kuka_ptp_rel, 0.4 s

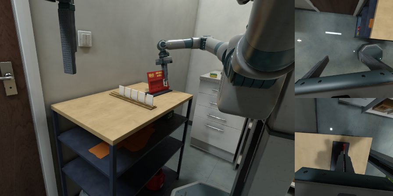R joints 114 66 -119 100 -71 92 -42, 502 -458 94, -25 8 -97, -92 30 26, 4. L joints -3 115 14 96 117 -97 12, 446 584 305, 0 0 -100, 0 -100 0, 128. Torso joints 645. Base. Camera 173 766 369, 34 -88 -33, -92 -38 7

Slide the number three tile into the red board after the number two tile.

R: PTP_REL {A1 0.18, A2 -0.11, A3 0.10, A4 -0.24, A5 0.17, A6 0.35, A7 -0.10}
R: GRIP(29.0)
